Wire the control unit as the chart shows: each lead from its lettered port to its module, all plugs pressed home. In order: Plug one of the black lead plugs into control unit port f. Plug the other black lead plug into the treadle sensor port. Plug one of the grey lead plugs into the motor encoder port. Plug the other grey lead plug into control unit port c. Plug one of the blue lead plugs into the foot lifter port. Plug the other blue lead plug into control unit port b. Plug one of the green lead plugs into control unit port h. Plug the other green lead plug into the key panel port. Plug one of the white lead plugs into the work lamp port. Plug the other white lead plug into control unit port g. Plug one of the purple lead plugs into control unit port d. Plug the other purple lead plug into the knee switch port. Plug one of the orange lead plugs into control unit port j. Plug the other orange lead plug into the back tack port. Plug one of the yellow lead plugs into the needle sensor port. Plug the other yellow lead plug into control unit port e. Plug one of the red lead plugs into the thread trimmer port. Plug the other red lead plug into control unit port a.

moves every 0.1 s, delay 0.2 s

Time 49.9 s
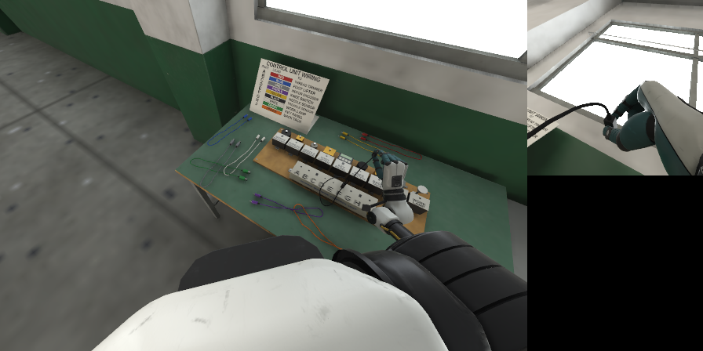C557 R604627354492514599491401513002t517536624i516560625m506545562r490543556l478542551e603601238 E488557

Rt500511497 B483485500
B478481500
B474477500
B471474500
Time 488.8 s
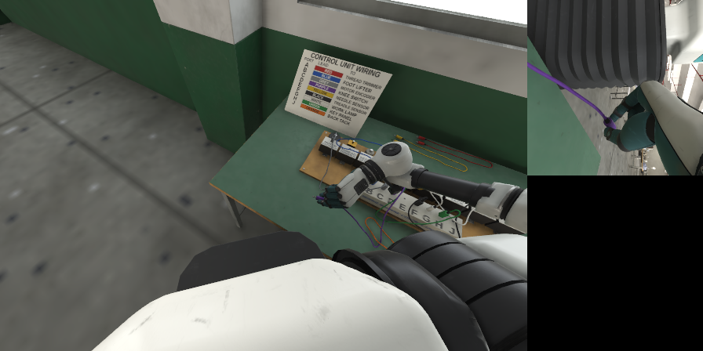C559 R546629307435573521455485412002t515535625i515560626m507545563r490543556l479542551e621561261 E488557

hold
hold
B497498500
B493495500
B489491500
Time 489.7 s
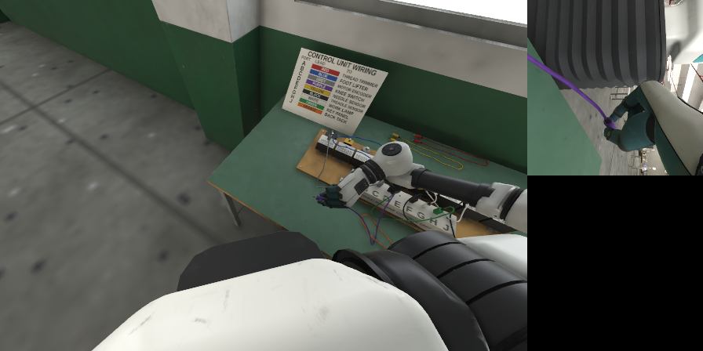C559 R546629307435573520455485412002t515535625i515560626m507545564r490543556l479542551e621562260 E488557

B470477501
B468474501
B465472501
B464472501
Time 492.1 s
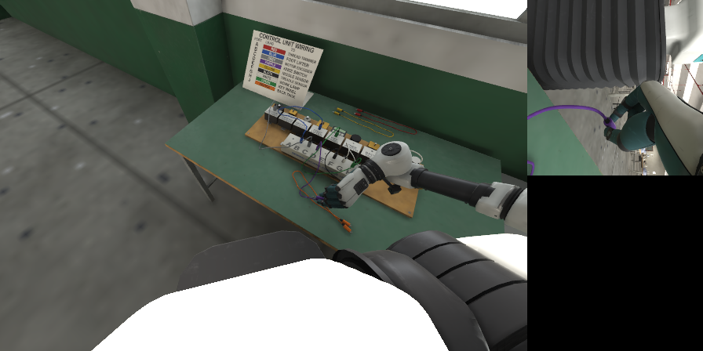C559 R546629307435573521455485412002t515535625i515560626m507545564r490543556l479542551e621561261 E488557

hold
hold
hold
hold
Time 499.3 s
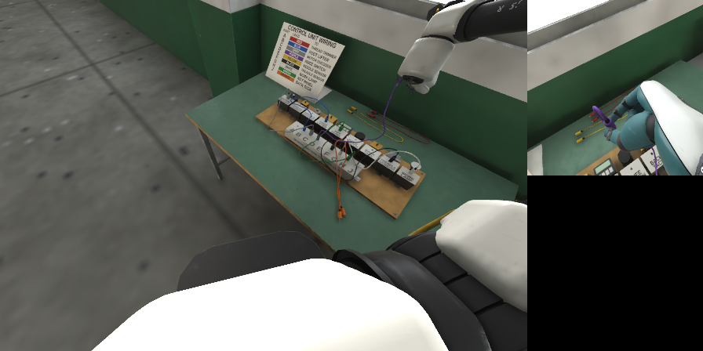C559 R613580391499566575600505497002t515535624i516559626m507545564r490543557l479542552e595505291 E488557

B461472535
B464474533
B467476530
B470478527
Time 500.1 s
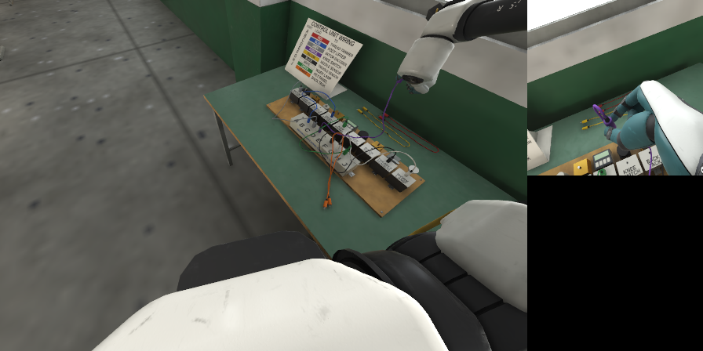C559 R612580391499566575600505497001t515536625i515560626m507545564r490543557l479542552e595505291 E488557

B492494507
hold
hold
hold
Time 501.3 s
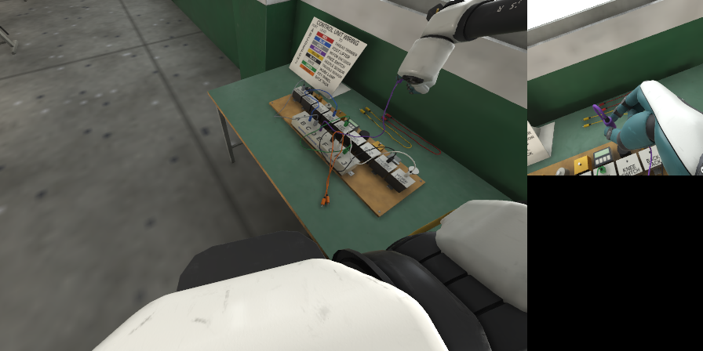C559 R612581391499566575600505497001t515536625i515560626m507545564r490543557l479542552e595504290 E488557

R500527499e504529502
R499524499500500500500e504527502
R499521499e504526501
R499517499e505525499
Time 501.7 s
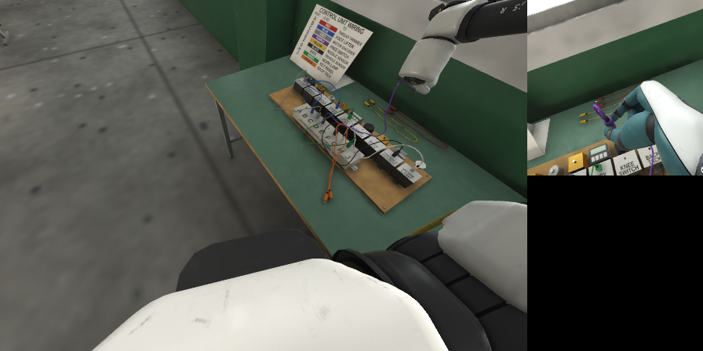C560 R613582388499566575600505497001t515536625i515560626m507545564r490543557l479542552e597506289 E488557

R499518499e506525499
R499519499e506526499
R499521499e506527499
R499519499e507527498
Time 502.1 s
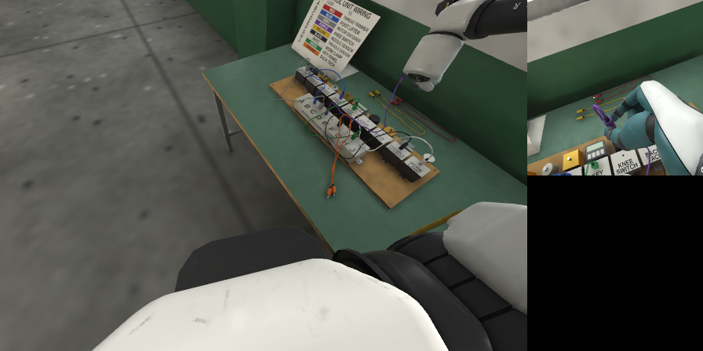C562 R614582385499566575600505497001t515536625i515560626m507545564r490543557l479542552e599506286 E488557

R499518498e508528497
R499518498e508528497
R499517499e508529497
R499518499e509531496
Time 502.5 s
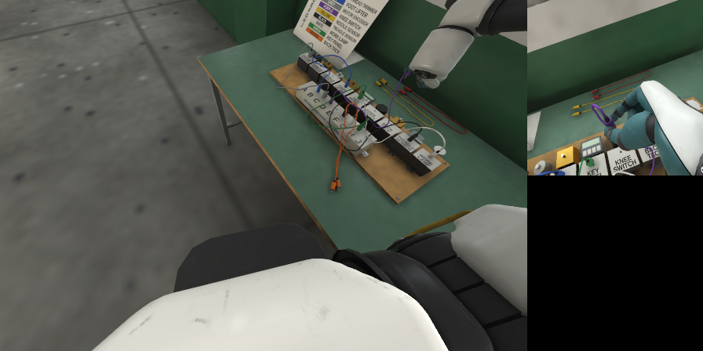C564 R614581381499566575600505497001t515536625i515560626m507545564r490543557l479542552e603507281 E488557

R499515498e511533494
R499510498e513532491
R500502498501500500500e509521493
hold
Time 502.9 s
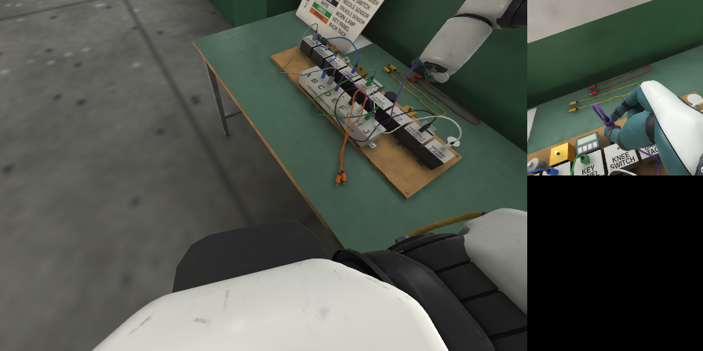C566 R615577377499566575600505497001t515536625i515560626m507545564r490543557l479542552e607509274 E488557

hold
hold
hold
R499499499
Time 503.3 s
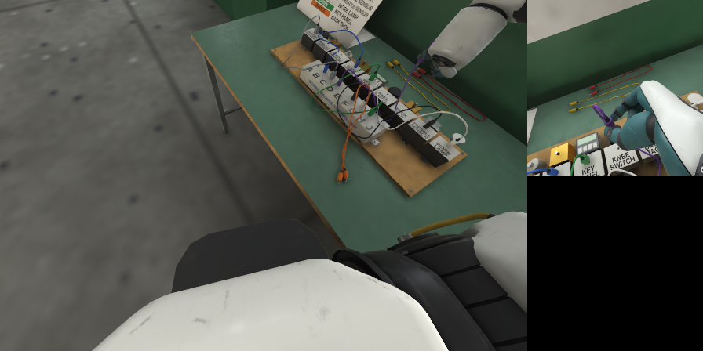C566 R616576376499566575600505497001t515536625i515560626m507545564r490543557l479542552e609509272 E488557

R500503498
R502512494498498501500
R504525491497497503500
R504537490497496503500
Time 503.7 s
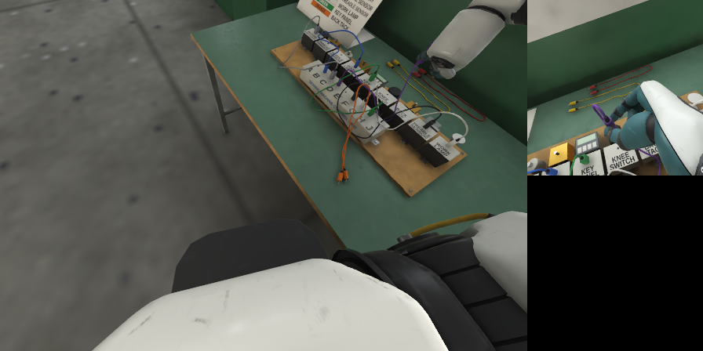C566 R616578376498567575600505497001t515536625i515560626m507545564r490543557l479542552e610511272 E488557

R503543492497497503500
R501541495
R499533497499499501500t500508497i502489496
R497524498t500510497i502488496r499500499
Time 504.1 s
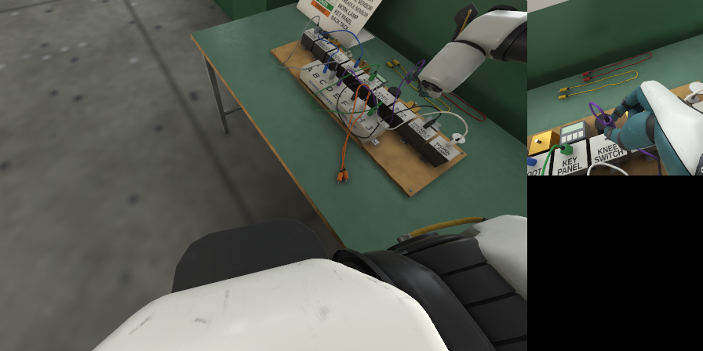C566 R617594373492569572600510501001t515536625i515560626m507545564r490543557l479542552e613521272 E488557

R497516498t500509497m500500499l500500499
R498507498t501508497i502490497
hold
Rm499500500
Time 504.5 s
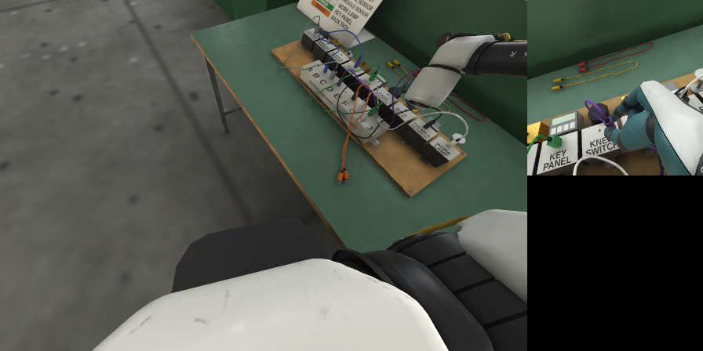C566 R617602373492569572599510502002t515535624i516559626m507545563r490543556l478542551e610518278 E488557

Rt500508498i501490497l500500501
hold
R500499503
R500500509500500501500
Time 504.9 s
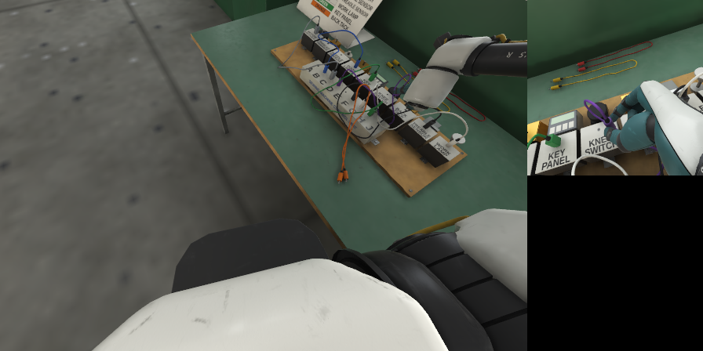C566 R617602373492569571599510502002t515535624i516559626m506545563r489543556l478542552e610518278 E488557

R498501513501500501500
R498501515502500501500
R498502512
R499502509501500501500
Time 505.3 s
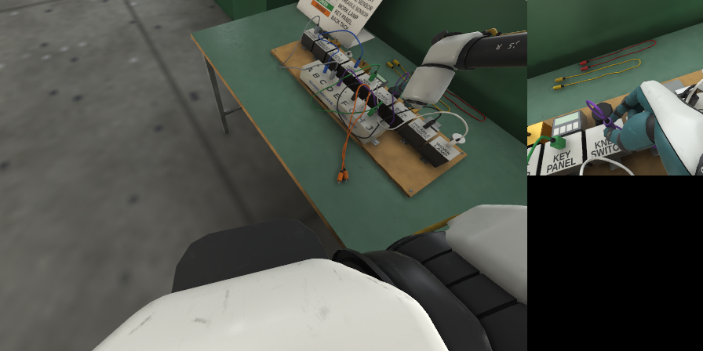C566 R617604378491568573599511502002t515535625i516559626m506545563r489543557l478542552e603514286 E488557

R499502505
R500501502
R499501500
R499501499
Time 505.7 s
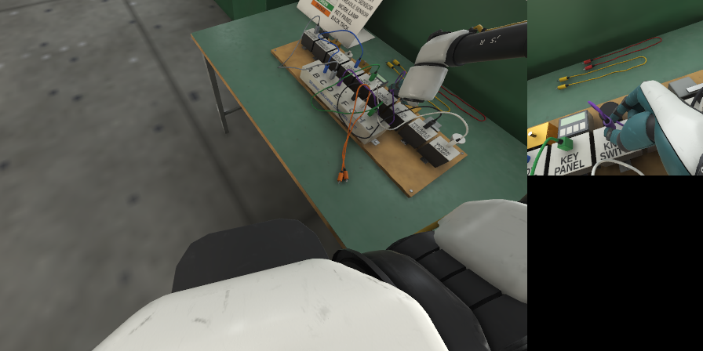C566 R616605381490568573599512502002t515535625i516559626m506545563r489543557l478542552e599514290 E488557

R499501499
R499501498
R500500499
hold
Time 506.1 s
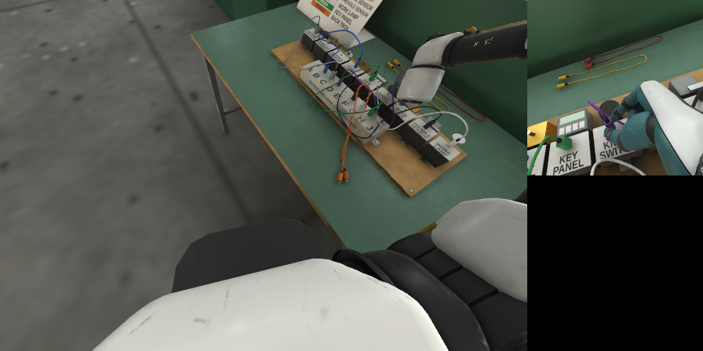C566 R616606381490568573599512502002t515535625i516559626m506545563r489543557l478542552e598514291 E488557

R499499499
hold
hold
hold
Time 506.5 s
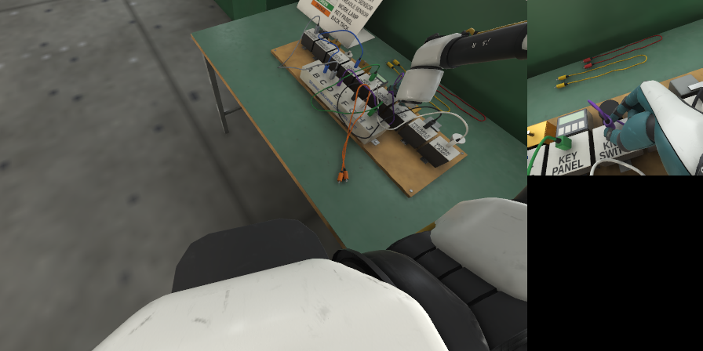C566 R616607381490568573599512502002t515535625i516559626m506545563r489543557l478542552e598514292 E488557

R499499498
R500502498
R500505498
R499506499t501510497i502489497l501500500
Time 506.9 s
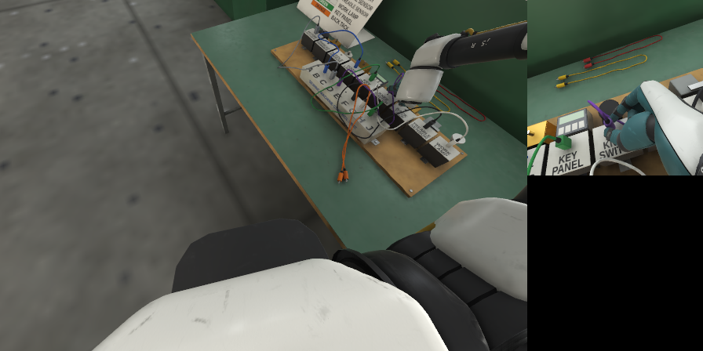C566 R616607381490568573599512502002t515535625i516559626m506545563r489543557l478542552e598514292 E488557

Rt500512496i502488496l501500499
R499502499t500514495i502486495
R499501498t500516494i502485494
R499502498t501518494i503483494
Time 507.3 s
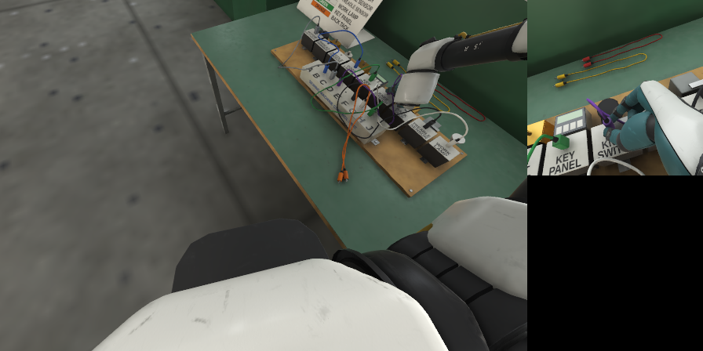C566 R617608381490568573599512502002t516535624i516558626m506545563r489543556l478542551e597515293 E488557

Rt501520493i503482493
hold
Rt500519493
hold
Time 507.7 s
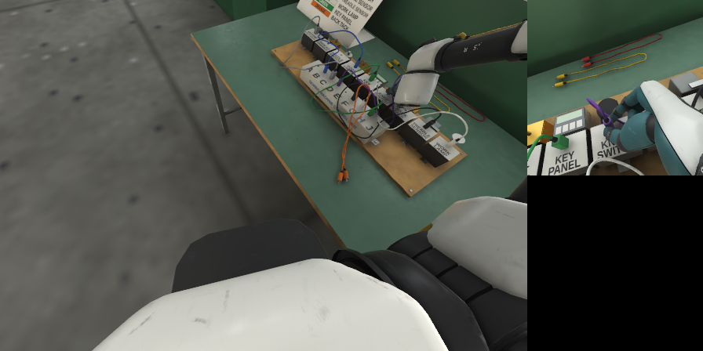C566 R617609381491568573599512502001t516535624i516558626m506545563r489543556l478542551e597515294 E488557

hold
R498500498t500511496i502489496
R498499498t500502500i500498500
Rt500498500i500502500
R499498499t500496500i499504500
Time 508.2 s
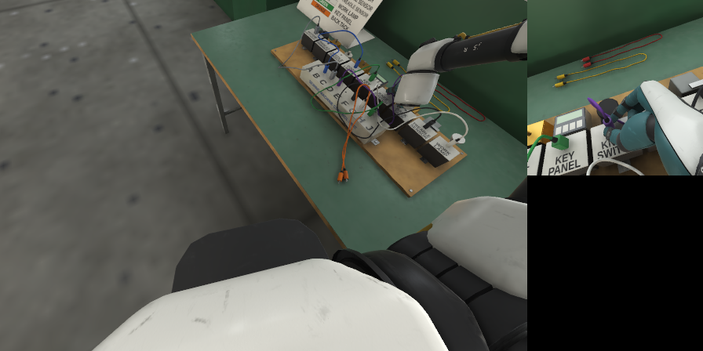C566 R617609381491568573599512502002t516535624i516558626m506545563r489543556l478542551e597515293 E488557

R499498499t500494499i499507499m500500502r500499501l500499501
R499496499t499494500i499507499m500499505r500498504l501498503
R498491499501500495500t499497500i500504500m500499504r500499504l501498505
R498486499502500491500i500501500m500498505r501498504l500499503
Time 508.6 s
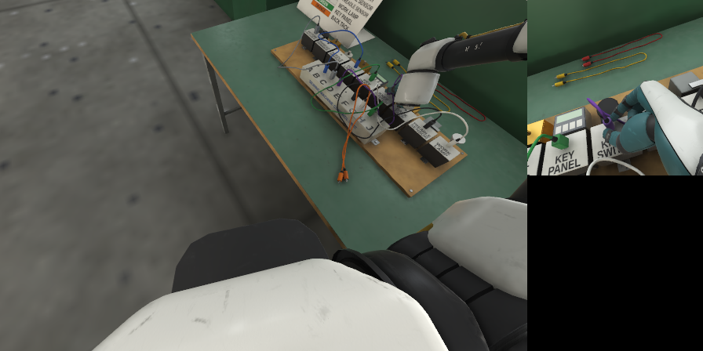C566 R617609381490568573599512502009t516530624i515564625m506545564r490542557l478541552e597515293 E488557

R497483500502500488500i500499500m500498504r500499505l500500502
R497484500502500488500m500499504r500499505l500500502
R498489500501500492500r500501503
Rm500501502r500500502
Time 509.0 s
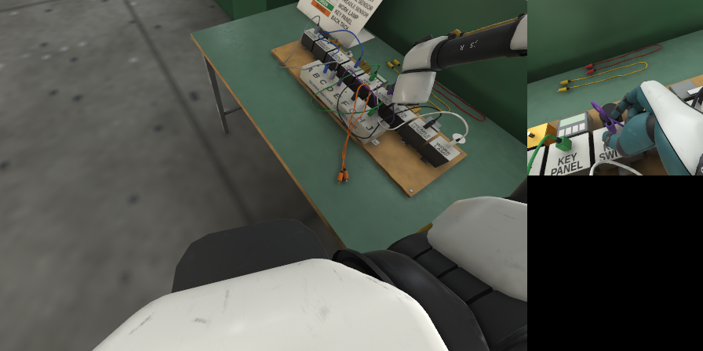C566 R616604381498567574600500502011t515528624i515566625m506542570r490540563l478539556e593512295 E488557

Rr500500501l501500502
Rm500501502
hold
R500498499t500505500i500495500m500501502l500500501
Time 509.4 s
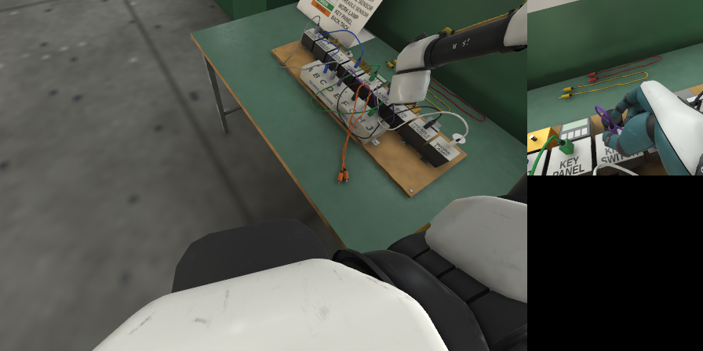C566 R616603381501567574600495502011t515528624i515566625m506543572r490540566l479539558e593512295 E488557

R501499500
R501500500i501495500
Rt500504500i501495500
Rt500504500i501495500
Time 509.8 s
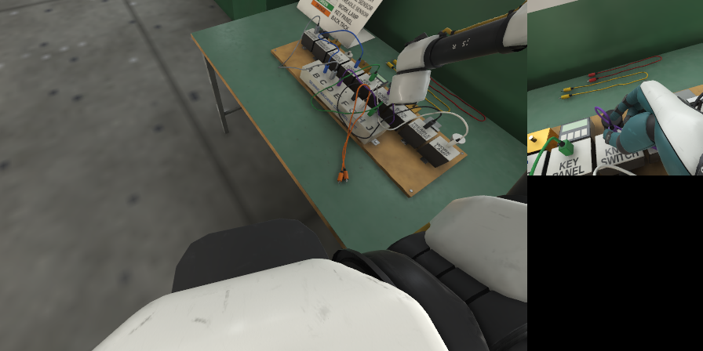C566 R617603382502567574600495502005t515533624i516561625m506544574r490540566l479539559e592512296 E488557

R499498498t500504500i500495500
Rt499504500i500495500
Rt499505500i500495500
R500499499t499501499i500498499
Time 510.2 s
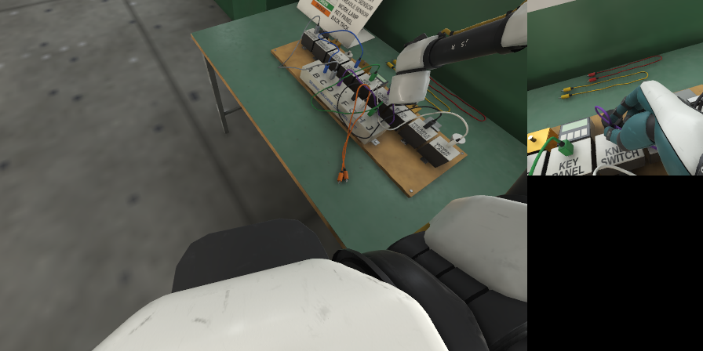C566 R617603381502567574600495502000t515536625i516556626m506544574r490540566l479539559e592512296 E488557

R500502499t501508497i502492497m500500499r500500499l500500499
R499505499t501517494i503483493m500500497r500500497l501500497
R499507499t502523492i504478491
R499509499t501523491i504477490m500500497r500500497
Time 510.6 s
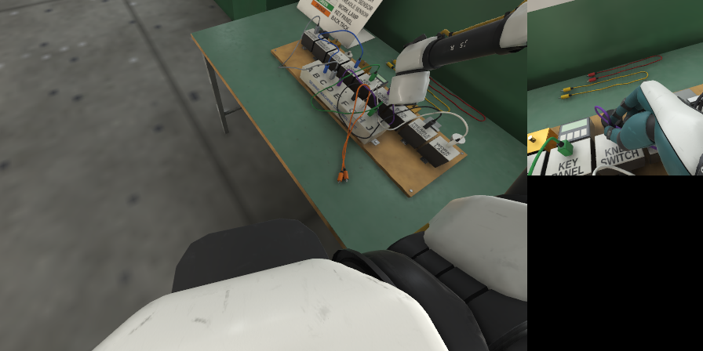C566 R617604382502567575600495502000t517537624i517554625m506544573r490540565l479539558e592513297 E488557

R500510499m500500497r500500497l501500498
R500511498m500500497l501500498
R499512498m500500497r500500497l500500498
R499510498m500500497r500500497l500500498
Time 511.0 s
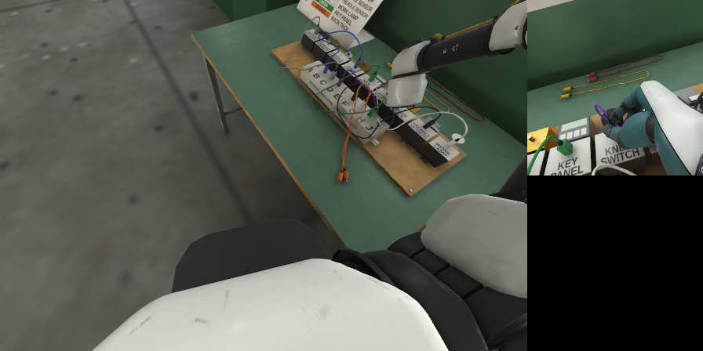C566 R617605382502566575600495502000t518538624i517554626m506544569r490540561l479539555e591514299 E488557

R499512498
R499513498m500500497r500501498l500501498
R499514498
Rm500500497r500501498
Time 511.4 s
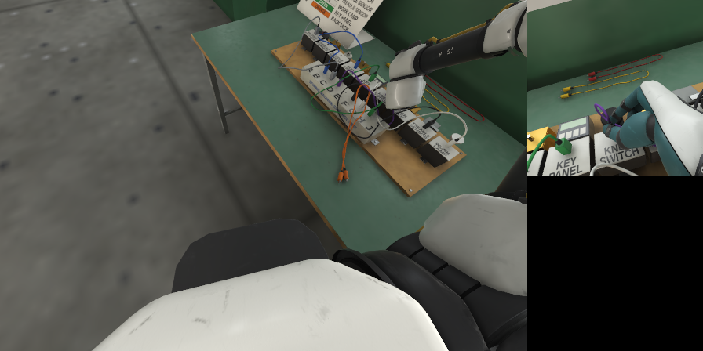C566 R618606383502565576600494502000t519538624i517554626m506544566r490540559l479540553e591515300 E488557

hold
Rm500501498r500501499l500501499
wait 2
R499506499t498520492i503481491m500500501
R499500499t497508496i501493496m500501503r500499502l500499501
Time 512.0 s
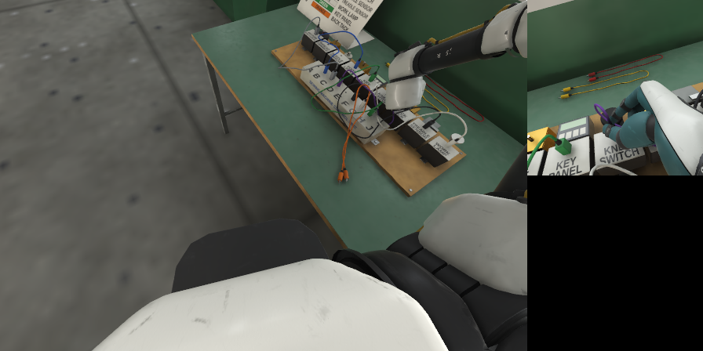C566 R618606383502565576600494502000t519538624i517553626m506545563r490541557l478541551e591515301 E488557

R499499499t496494499i499507499m500499508r500500505l501498506
R499498499t496490500i498513500m500499509r500499505l501498507
R499497498t496489501i498514501m500499507
R499495497t496490501m500499504r500500502l500500504
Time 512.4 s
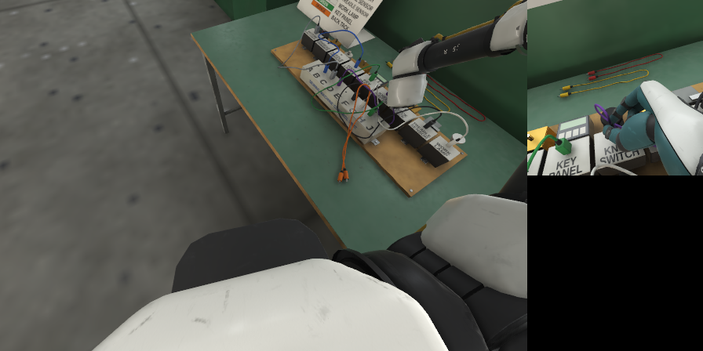C566 R617605382501567574600495502003t518534624i516559625m506544570r491541561l479539556e591514298 E488557

R499492494t499496500i500502500m500500502r500500502l500500502
R499490492t500501500i500499500
R499488490r499500502
R499487490r499500502
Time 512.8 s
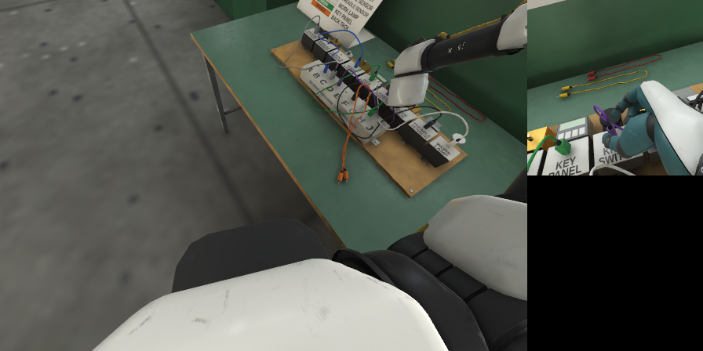C566 R617604380501567574600495502015t515526624i515567625m506544574r491540564l479539560e593513295 E488557

R499491493
Rr500500501
hold
hold
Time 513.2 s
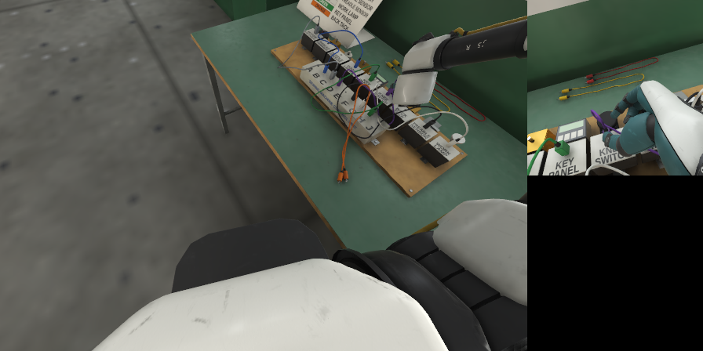C566 R617601378501567574600495502013t515527625i515567625m506544574r490540565l479539560e597512291 E488557

R499498499
R500494495t500506500i500495500
R500488490499501499500
R499482482497503499500i500495500
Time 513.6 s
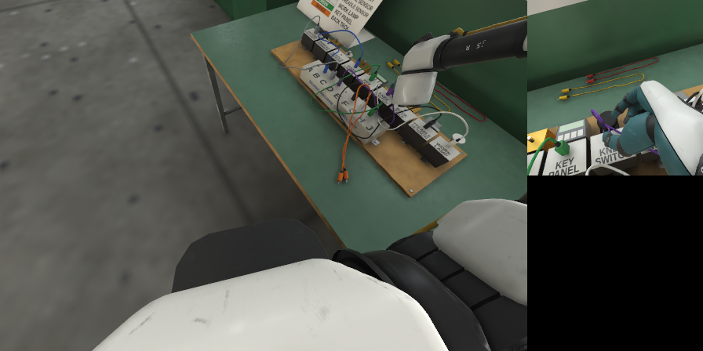C566 R617600378502567574600495502011t515528625i515566626m507544574r490540566l479539560e598512290 E488557

R495478476493506499500t500505500i500494500
R490478471489507499500t500505500
R486480468486507499500t500503499i500497499
R483481467483506500500t501509497i502491497m500500498r500500499l500500499
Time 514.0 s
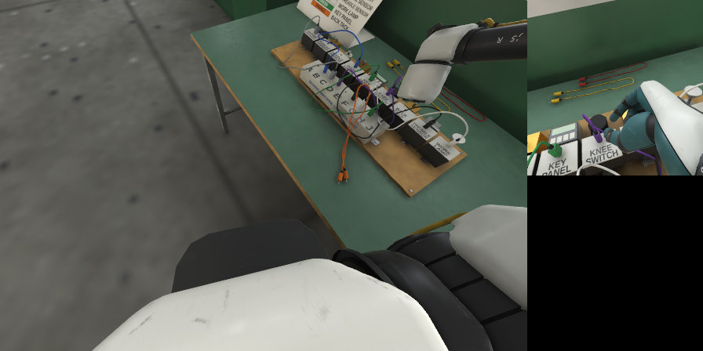C566 R615593369507573568600494496001t515535625i516558626m506544574r490540566l479539560e605511280 E488557

R482482468482506501500t500503499i500496499m499500500r500500501l500500499
R482481468481505501500t501506498i501493498m500500498r500500499l500500498
R481480468481506500500t501510496i502490496m500500497r500500497l501500497
R481483468482506499500t501512496i502489496r500500497
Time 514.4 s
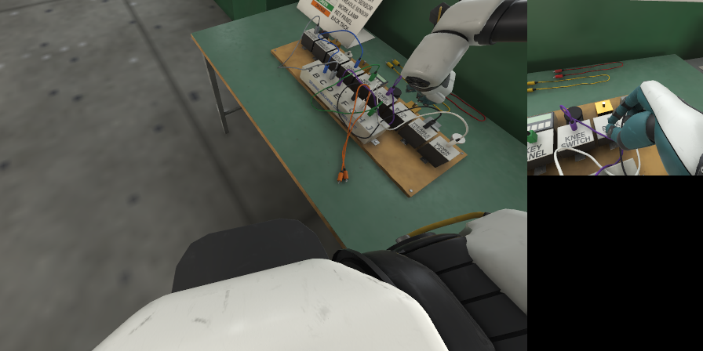C566 R609587356511587548599493490000t515540623i517553624m506544573r490540566l478539559e606506274 E488557

R479490466482506499500t500503499i500497499m500500497r500500497l501501497
R478497463481505500500t500499500i499501500m500500497r500500497
R478500461481505501500t500495502i499504502m500499504r500500502l500500502
R479500460482505501500t500496501m500499504r500500502
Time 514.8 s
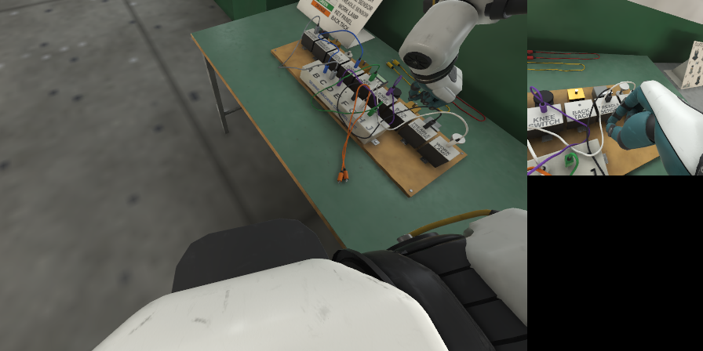C566 R601583341515596524598489484000t515541623i517553624m506544569r490540562l479540555e600498275 E488557

R480499461482505501500l500500502
R481497464483504501500m500501502r500500502l500500502
R483496468485503501500t500501500i500500499
R487496474488502501500r500500502
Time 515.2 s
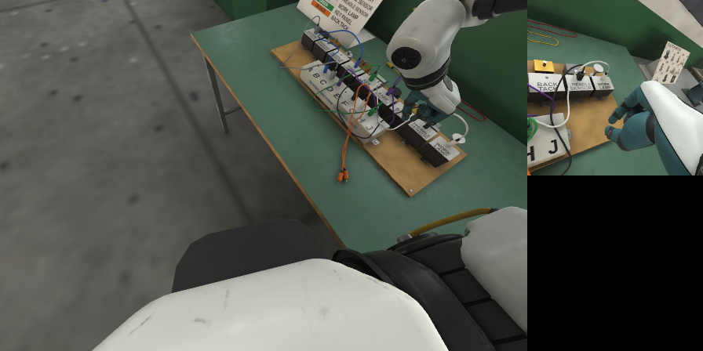C566 R593583324514599496597486481000t515537624i516556626m506543574r490540565l479539558e597495276 E488557

R491497480491502501500l500500501
R494497487494502501500
R496498494497501500500
R498498498
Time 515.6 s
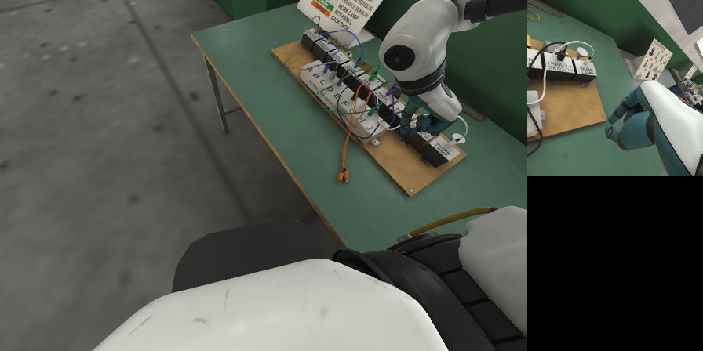C566 R589583317512598486597485481000t515538624i516556625m506544574r490540566l478539559e595494276 E488557

hold
hold
B503501500
B510504500
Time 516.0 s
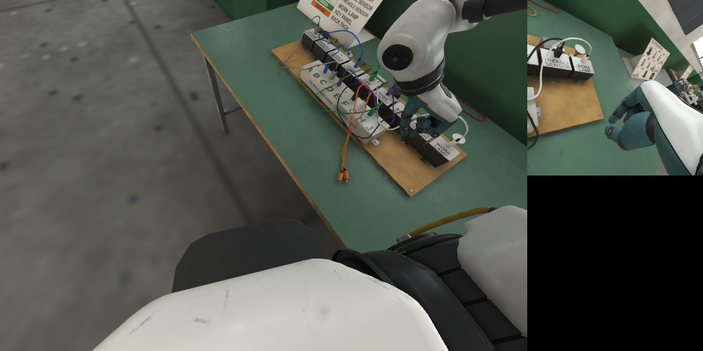C566 R589583316513598485597484481000t515538624i516556625m506544574r490540566l478539559e595493276 E488557

B521509500
B531513500
B540516500
B544518500
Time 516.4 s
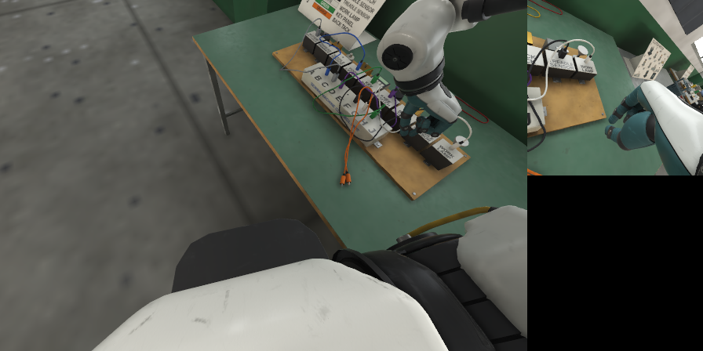C566 R589583317512598485597485480000t515538624i516556625m506544574r490540566l478539559e593493278 E488557

B546519500
B542518500
B537515500
B529512500
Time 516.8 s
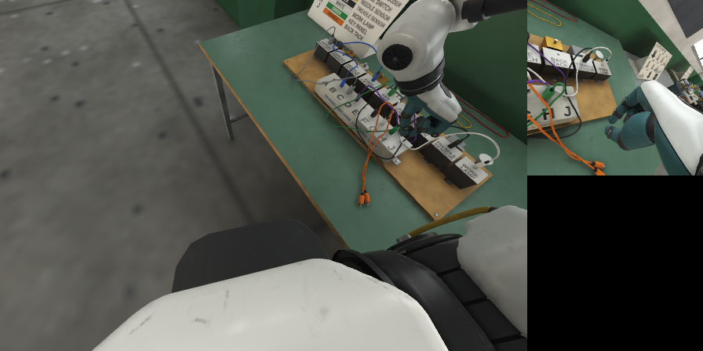C567 R589583316513598484597484481000t515538624i516556625m506544574r490540566l478539559e596493274 E488557

B519507500
hold
hold
hold
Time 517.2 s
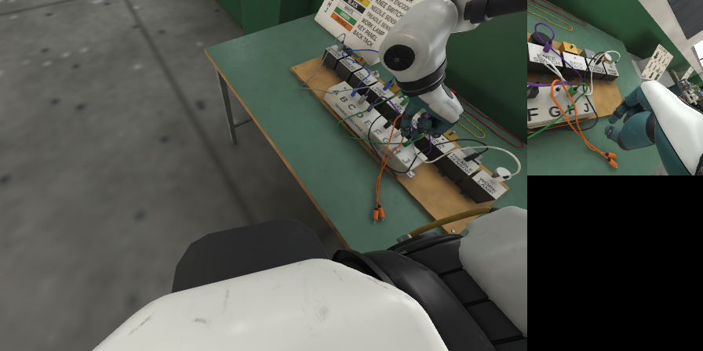C567 R590582315513598484597484481000t515538624i516556625m506544574r490540566l478539559e597494274 E488557

hold
hold
hold
hold
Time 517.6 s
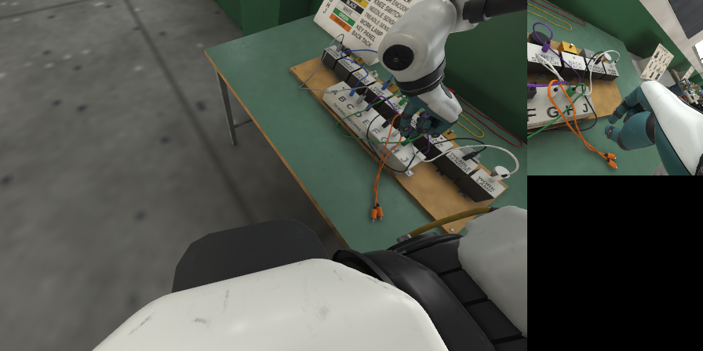C566 R589583316513598485597484481000t515538624i516556625m506544574r490540566l478539559e595493277 E488557

hold
hold
hold
R497504492497501501500
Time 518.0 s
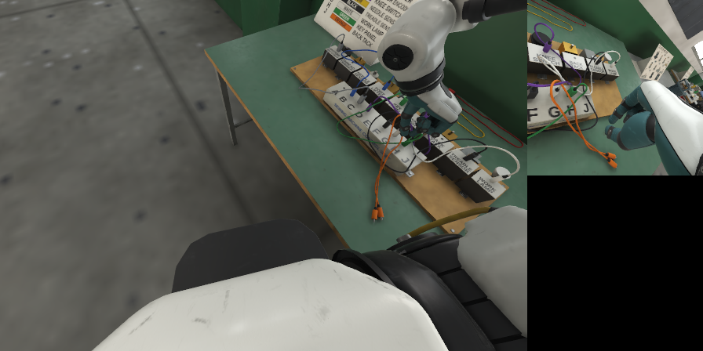C566 R589583316513598485597484481000t515538624i516556625m506544574r490540566l478539559e595493276 E488557

R495510484494502503500
R496519478490503505500
R500526477488503505500
R503531476487504506500
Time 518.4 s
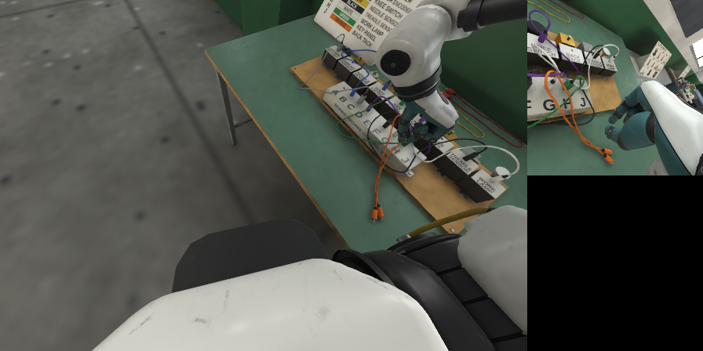C566 R588588310507596475597487479000t515538624i516556625m506544574r490540566l478539559e598497277 E488557

R504530474486506507500
R500526470486507508500
R495521467486507508500
R491517466487506508500
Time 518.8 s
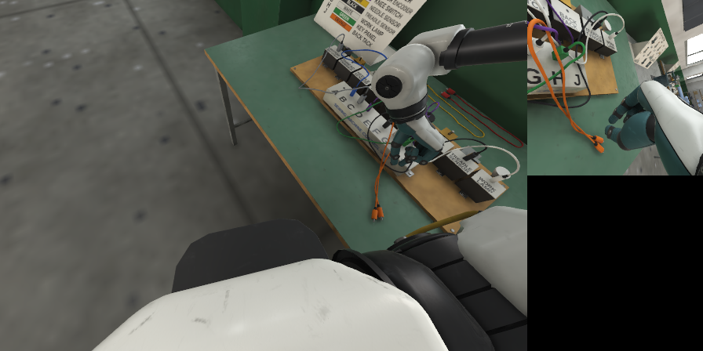C566 R589599300497591459596492474000t515538624i516556625m506544574r490540566l478539559e606510278 E488557

R488516466486506508500
R487518467486506508500
R487520469487505508500
R489523475490504507500
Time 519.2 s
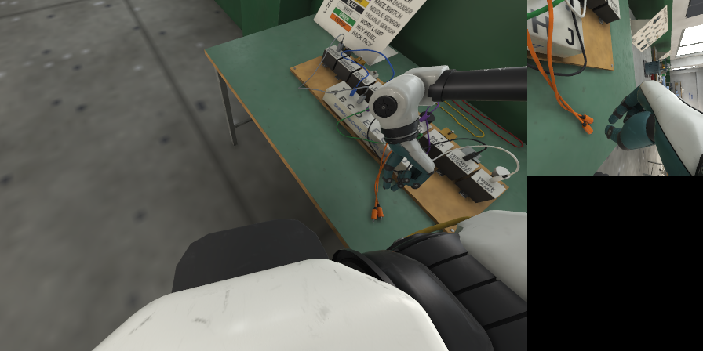C566 R584606286483580443594497467000t515538624i516556625m506544574r490540566l478539559e612522277 E488557

R492524482493503505500
R496521490496501502500
R497515496
R498508499
